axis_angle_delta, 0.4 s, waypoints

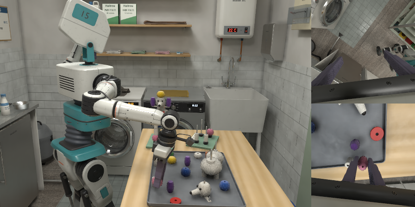R -35 -667 60, -8 15 -99, -88 -48 0, 29. L 350 477 437, 0 0 -100, 0 -100 0, 128. Base. Camera -689 -1346 621, 66 71 -25, 73 -68 1

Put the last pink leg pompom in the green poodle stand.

right position: 5.1 2.6 3.3; rotation: 0.88 0.43 -0.19 4.5; gripper: 2.6
left position: 0.0 0.0 0.0
base: 0.0 0.0 0.0
